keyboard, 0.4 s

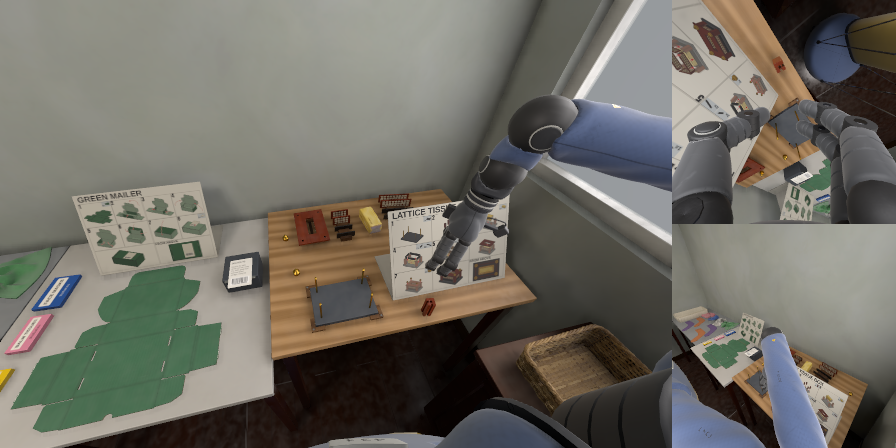R 263 517 409, -21 98 -5, -44 -14 -89, 36, tips 0 -30 177, 15 28 178, -15 28 178. Base. Head -13 43. Camera 1593, 0 69 72, 100 0 0

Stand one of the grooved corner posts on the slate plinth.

> d4 f7 s9 i1 q3 l3
